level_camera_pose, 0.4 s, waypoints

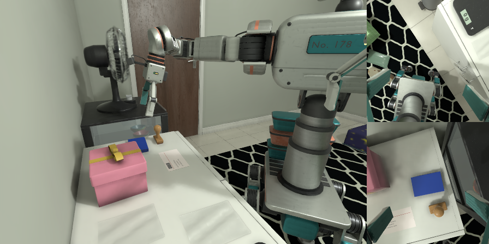R -152 230 697, -27 96 -9, -32 0 95, 144. L 359 121 324, 0 100 0, -93 0 37, 144. Camera 386, -1 38 93, 100 2 0
R462557424473596491468500595144 L590530331500600500407500537144

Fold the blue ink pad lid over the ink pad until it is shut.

R462557424474596491468500595144
